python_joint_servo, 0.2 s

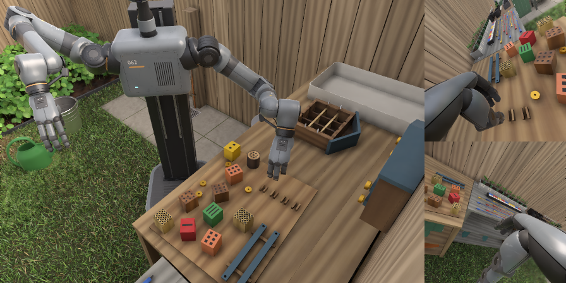R joints 51 126 -33 143 109 -46 28, 451 -260 324, 0 1 -100, 94 34 1, 96, tips 17 -13 122, 29 106 123, 6 107 125, -18 107 121. L joints -5 48 18 117 60 -79 -10, 493 433 125, 0 1 -100, -95 33 0, 21, tips 16 -28 123, 25 -65 124, 6 -65 124, -13 -40 67. Torso joints 630. Base. Camera 1196 232 946, -73 -1 -68, 3 100 -5
right.servo_j([0.892, 2.194, -0.582, 2.497, 1.897, -0.810, 0.492])
right.gripper.move(0.096)
right.move_thumb(0.017, -0.013, 0.122)
right.move_index(0.029, 0.106, 0.123)
right.move_middle(0.006, 0.107, 0.125)
right.move_ring(-0.018, 0.107, 0.121)
left.servo_j([-0.095, 0.837, 0.310, 2.049, 1.049, -1.382, -0.171])
left.gripper.move(0.021)
left.move_thumb(0.016, -0.028, 0.123)
left.move_index(0.025, -0.065, 0.124)
left.move_middle(0.006, -0.065, 0.124)
left.move_ring(-0.013, -0.040, 0.067)
torso.move(0.630)
base.move(0.000, 0.000, 0.000)

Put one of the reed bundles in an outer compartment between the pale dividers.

right.servo_j([0.892, 2.194, -0.583, 2.496, 1.898, -0.809, 0.491])
left.servo_j([0.052, 0.858, 0.177, 1.970, 1.077, -1.376, -0.217])
left.gripper.move(0.020)
left.move_ring(-0.013, -0.041, 0.066)
